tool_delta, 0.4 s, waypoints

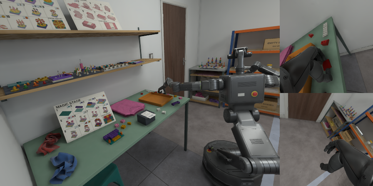R 1174 515 1510, 0 100 0, 8 0 100, 44, tips 15 17 125, 24 76 125, 6 76 125, -10 40 66, -21 39 60. L 231 651 1673, 0 100 0, 92 0 -39, 19, tips 16 -20 106, 18 -64 108, 7 -44 74, -10 -40 66, -22 -39 59. Base. Camera 648, -3 34 94, 100 9 0

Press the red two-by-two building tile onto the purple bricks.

R500500500500500500501t500500500i500500500m500500500r500501499l500500500 L500500502500500501482t501492499i501504498m500500495r500500495l501499496 B500500500
